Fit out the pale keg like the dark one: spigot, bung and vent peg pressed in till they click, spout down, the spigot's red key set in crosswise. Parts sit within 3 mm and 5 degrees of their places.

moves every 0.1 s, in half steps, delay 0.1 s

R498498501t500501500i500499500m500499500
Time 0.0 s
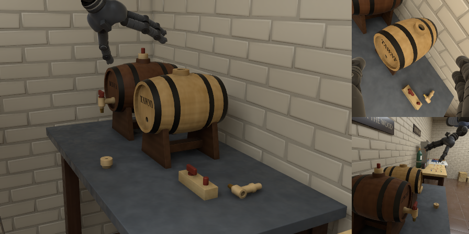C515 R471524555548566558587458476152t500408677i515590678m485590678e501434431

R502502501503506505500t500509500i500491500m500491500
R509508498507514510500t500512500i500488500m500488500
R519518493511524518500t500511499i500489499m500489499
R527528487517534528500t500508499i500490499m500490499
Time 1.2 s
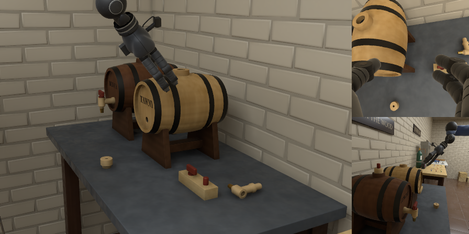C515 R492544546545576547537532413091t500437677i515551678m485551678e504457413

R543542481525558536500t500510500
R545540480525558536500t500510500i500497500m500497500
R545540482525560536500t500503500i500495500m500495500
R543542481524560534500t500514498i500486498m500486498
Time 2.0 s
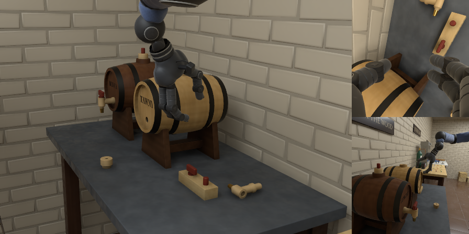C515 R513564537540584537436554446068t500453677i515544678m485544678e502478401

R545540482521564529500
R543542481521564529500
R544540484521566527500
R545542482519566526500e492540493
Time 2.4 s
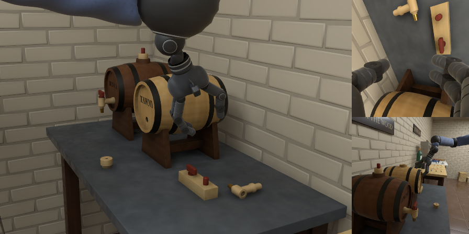C515 R523574532536588532409540494072t500452677i515547678m485547678e500489398

R545542482518566526500e493536496
R545540482518566524500
R543542481519568522500
R543540481517568521500
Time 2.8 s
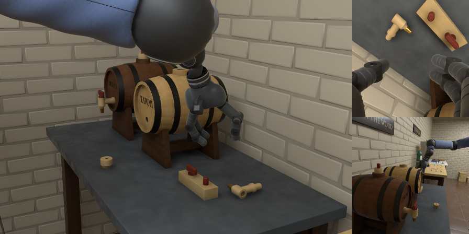C515 R534584527533591526413519546072t500452677i515547678m485547678e498498398

R542538483515566521500
R537534486513560518500
R531530486512550516500
R526522489509540511500
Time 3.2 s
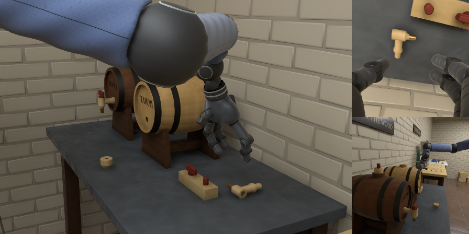C515 R543593523530593521444499583072t500452677i515547678m485547678e497506400

R517516492506530508500e498510506
R511510497505520506500
R507502498501510502500
R501498498500504500500
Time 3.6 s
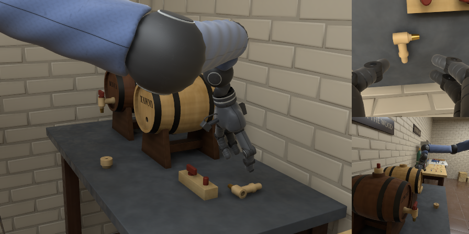C515 R547597522528594519462492592072t500452677i515547678m485547678e496509401

hold
R498498501
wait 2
R497496503
R494494505
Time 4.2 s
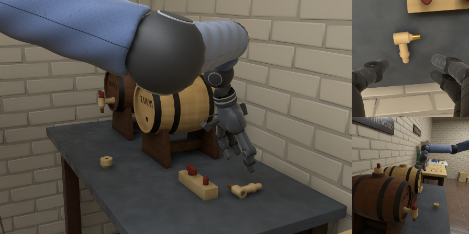C515 R547597521528594519463492593072t500452677i515547678m485547678e496509401

hold
hold
R498500499
R499516498
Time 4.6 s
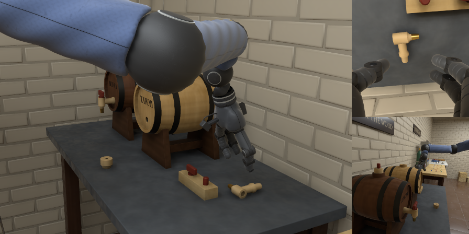C515 R547596522528594519463492593072t500452677i515547678m485547678e496509401

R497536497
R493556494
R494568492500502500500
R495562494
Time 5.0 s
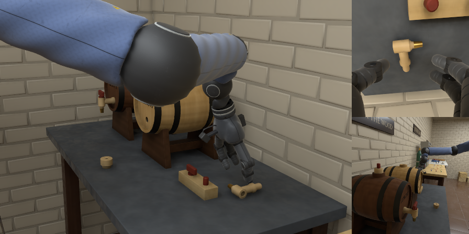C515 R546607520528594519463492593072t500452677i515547678m485547678e494514401

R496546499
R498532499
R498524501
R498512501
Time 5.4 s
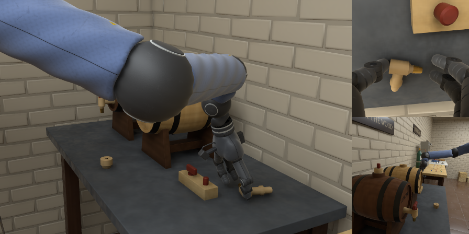C515 R546617520528594519464492593073t500452677i515547678m485547678e492520400

hold
hold
R498482501
R502462501502504501500
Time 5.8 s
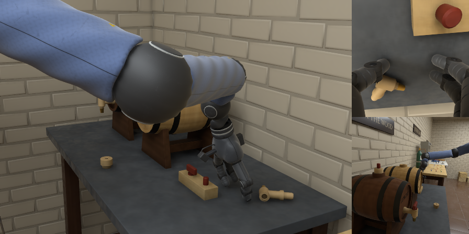C515 R546617520528594518464493593072t500452676i515547678m485547678e492521401

R515452500501524502500
R527454500499546504500e517478542
R535464502499554504500e525462557
R537472502499556502500e532436561
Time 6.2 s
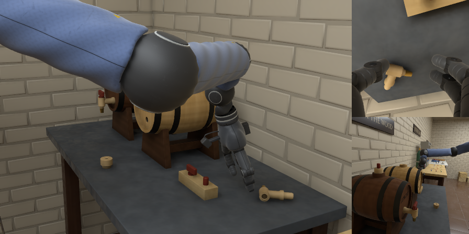C515 R552608519531595511492491599073t500451677i515547678m485547678e495514407

R531480501498550499500e531426559
R523482498498540499500e525432551
R515486500498528499500e516452538
R510488501498516499500e509474527
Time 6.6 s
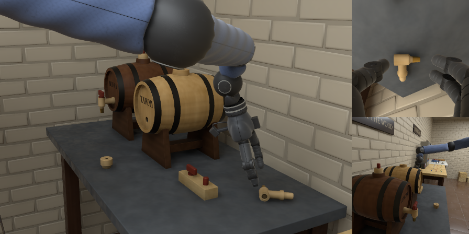C515 R558605518532595501521492597073t500451677i515547678m485547678e500502416

R504494501500508500500e504490516
hold
hold
hold
R507508498500502500500
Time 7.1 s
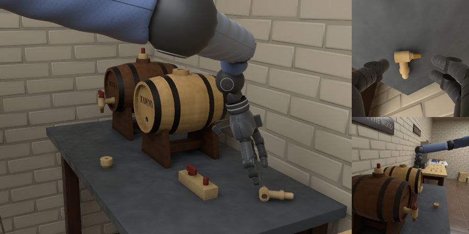C515 R559604518532595499527492596073t500451677i515547678m485547678e501498419

R520520495500504500500
R527532491500506500500
R527538491500506500500
R516538494
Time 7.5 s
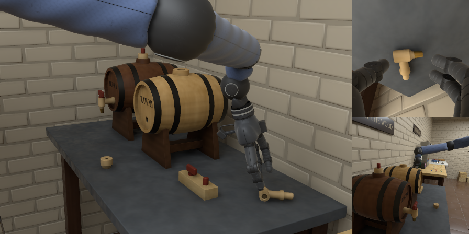C515 R563609517532595498530492595073t500451677i515547678m485547678e501500420

R504532499501502498500
R498524501
R498516501
R498508501
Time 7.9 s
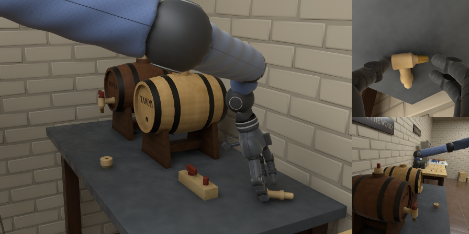C515 R565617516532595497532492595073t500451677i515547678m485547678e500505422

hold
hold
R498502501500500500500t500508500i500492500m500492500
Rt500502500i500498500m500498500
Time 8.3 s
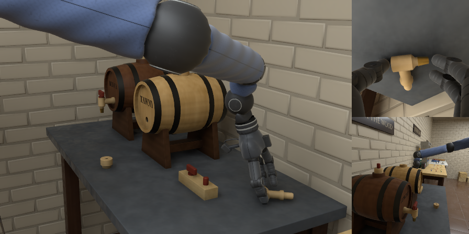C515 R565617516532595497532493595073t500452676i515547678m485547678e500505422

Rt500507499i500496500m500496500
Rt500512498i500493499m500493499
Rt500514498i500491499m500491499
Rt500512499i500491499m500491499
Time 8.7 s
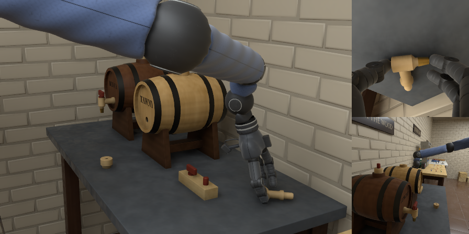C515 R565618516532595496531493595061t500458676i515541677m485541677e500505423

Rt500510499i500490499m500492499
Rt500509499i500488499
R498488501t500509499i500487499m500495500
R498470501t500508499i500488498m500498500
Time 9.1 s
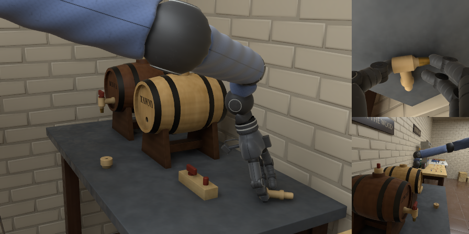C515 R565618516532595496532493595049t500464676i515540678m485530676e500505422

R485452502500498500500t500505500i500490499m500501501
R461442505502494501500t500503500i500492499m500503501e506472479
R431440509502490501500t500502500i500493499m500504501e507464469
R401446513502484501500t500502500i500494499m500504501e510444472
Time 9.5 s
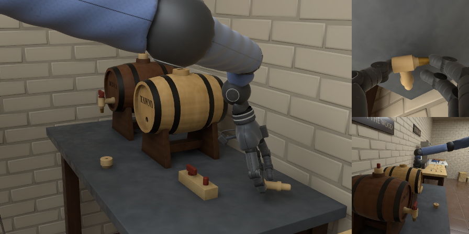C515 R561609517532595498530492595049t500463676i515540679m485530677e501501419

R385450515503482503500t500501500i500495499e513422477
R379450515503482505500m500503500e509438477
R378450513503482505500t500501499e503464476
R379452515503480505500i500496499
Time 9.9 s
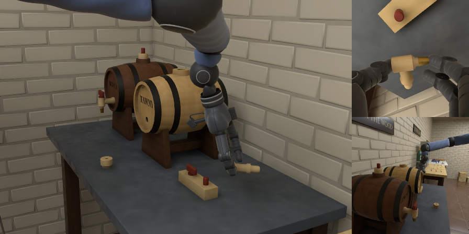C515 R538598520532595505517489598052t500462677i515539678m485534678e503487412

R379450515503480505500
R379452517503482505500t500504499i500494499m500499500
R379454523501482504500t500508499i500492499m500496500e504480516
R378460533499480504500t500511498i500489498m500493499e505480539
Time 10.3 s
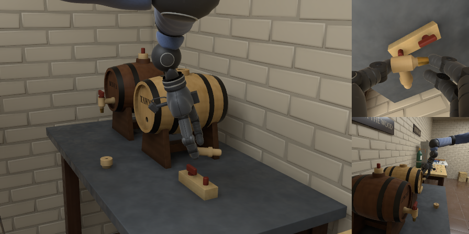C515 R508586523529595513502486599053t500462676i515539678m485535678e503481411

R381466543497480503500t500510498m500495499e508480559
R387476553496482501500t500506499i500491499m500499500
R398482558492484498500t500503500i500493499m500503501e508452609
R408488565490486497500t500502500i500494499m500504501e503440628
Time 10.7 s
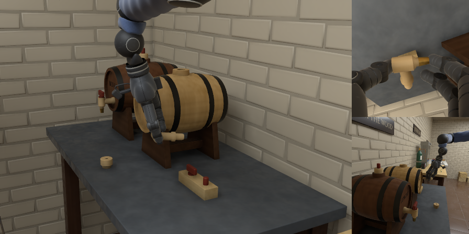C515 R486580531527595515489487599049t500463676i515539678m485530677e505478422

R416496567490486497500e490470628
R423504573488488497500t500502499i500495499m500503500e485494631
R430506578489488495500e475494636
R435510581490488493500
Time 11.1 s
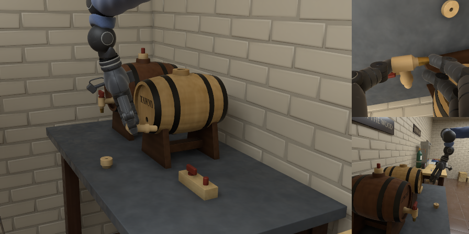C515 R468579546528595511479495598052t500462677i515539678m485533678e503470453

R441516581488490492500i500495499
R448518579488492492500t500506500i500492499m500498500e447456641
R456514573490494493500t500508499i500491499m500496500e442430629
R467512557491494495500e446432601
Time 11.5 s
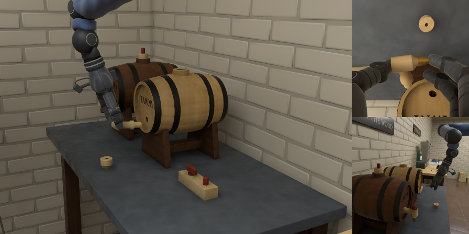C515 R455583563533594505471505596052t500462676i515539678m485534678e493464485

R476508539495496496500t500505499i500492499m500499500e457454571
R485504523496496499500t500503499i500493499m500501500e474474538
R493500508t500502500i500494499m500502500e490490514
R498498501502500501500t500502500m500502500e501494498
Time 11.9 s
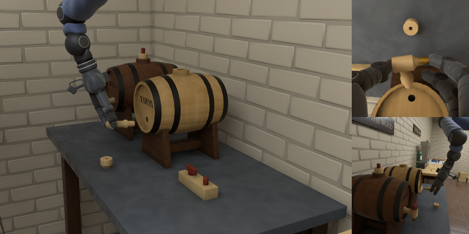C515 R450585573536593501468512594050t500463676i515540679m485532678e482453503

Rt500501500i500495499m500502500e504500495
R498496499m500502500
R502496501
R515498506503498497500e495480503
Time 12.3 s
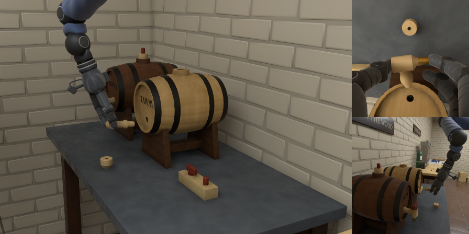C515 R450585573536593501468511594053t500462677i515539678m485534678e482452504

R528496512506498493500m500501500e496476501
R535494516509498490500e502488494
R535498516511496491500
R531498515508498494500t500503499i500495499m500499500
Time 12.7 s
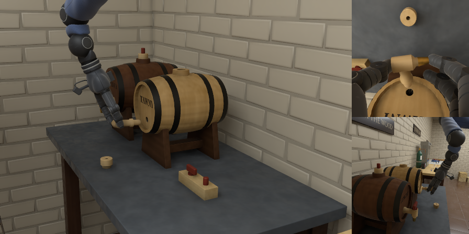C515 R455585576540591505467509594053t500462677i515539678m485535678e481449504

R526498512504500495500t500504499i500494499
R522500511504500495500
R518500511504500495500t500504499i500493499m500498500
R516500509i500494499m500499500
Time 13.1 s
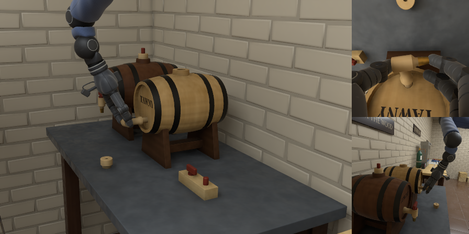C515 R462585579544589509467506594052t500462677i515539678m485534678e482449503

R513498506501500496500
R507498504t500503500
Rt500502500i500495500m500501500
hold
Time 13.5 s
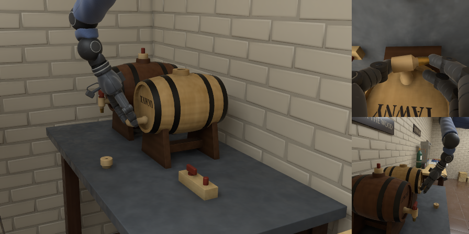C515 R465585581546588510467506594052t500462676i515539678m485534678e482449503

hold
Rt500502500i500496499m500501500
hold
R499498498m500501500
R499498496
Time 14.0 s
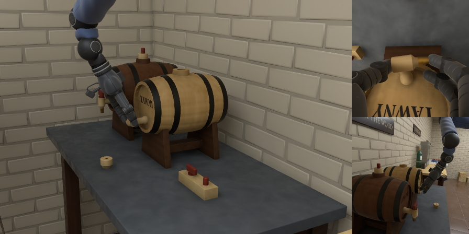C515 R465585581546588510467506594053t500462677i515539678m485535678e482449503

hold
Ri500495499
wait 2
Rt500501500i500498500
Rt500499500i500501500
Rt500498500i500502500m500502500
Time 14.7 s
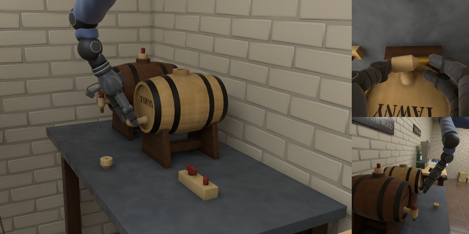C515 R465585581546588510467506594053t500462677i515540678m485535678e482449503

Rt500497500i500503500m500504500
Rt500496500i500503500m500505500
Rt500491500i500508500m500510500
R498498499i500506500
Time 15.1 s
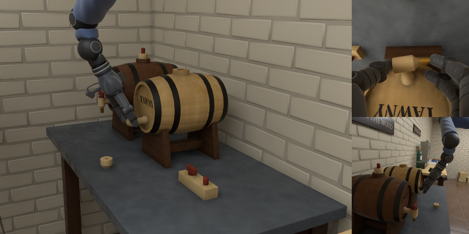C515 R465585581546588510467506594059t500459677i515543678m485538678e482449503

Ri500502500
hold
hold
R497496497505498504500
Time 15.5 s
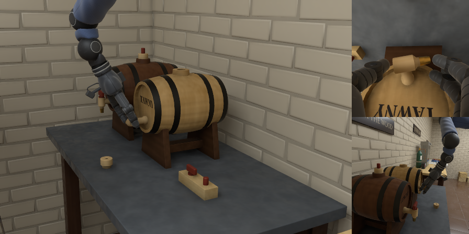C515 R465586581546588510467506594073t500452677i515548678m485546678e482449503

R495492494513496506500
R496488491522496511500e540488426
R498486487533494516500e554490391
R499486483536492519500e566512359
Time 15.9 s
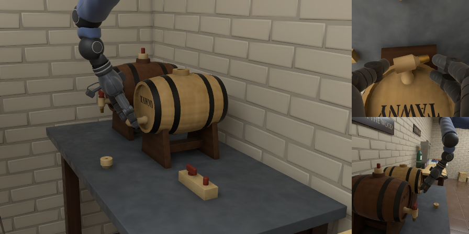C515 R465584580540589522464492593073t500452677i515548678m485546678e487448494

R502488480536492519500e565540346
R503492482536494519500e558554336
R505496483536492519500e549568331
R506500485536492519500e539584328
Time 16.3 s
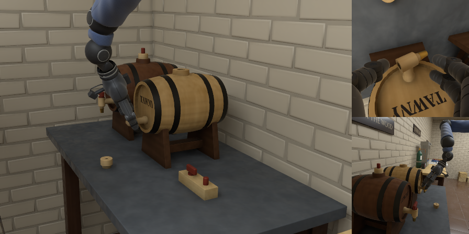C515 R465583577526584547463464586073t500452677i515547678m485547678e499454465

R508504486536492519500e524594330
R510506486539492517500e510600334
R512510489544492521500e493620336
R513512491548490522500e479634342
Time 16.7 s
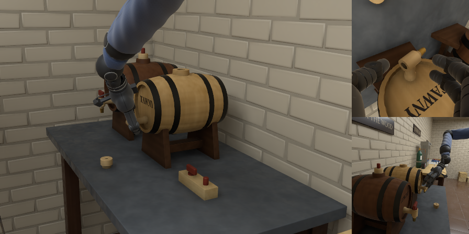C515 R466584574512571569466437570073t500452677i515547678m485547678e505471431

R516516496554490524500e465642361
R516516503557490527500e455644389
R517516507554490524500e451636423
R514514510550492521500e455620456
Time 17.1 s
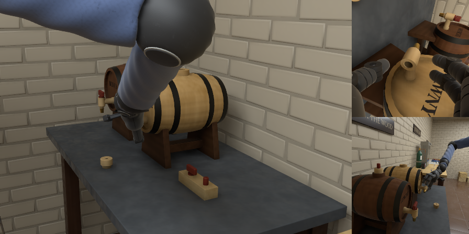C515 R469586575495541591477411539073t500452677i515547678m485547678e499499403

R508510515543492519500e460600480
R504508514533494514500e466584494
R502504513524496511500
R502502509517498507500
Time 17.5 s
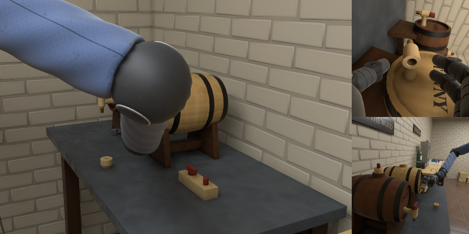C515 R471588577487514598488401512073t500452677i515547678m485547678e491520398

R501498504510500503500
R498500501504500501500
hold
hold
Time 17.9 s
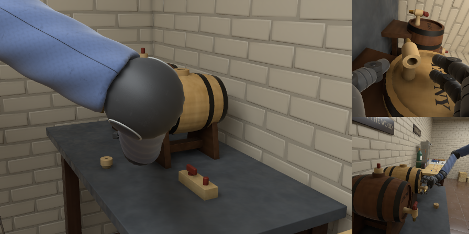C515 R471588578486507599491401506073t500452677i515547678m485547678e489526398

hold
hold
R497498503
R496498505
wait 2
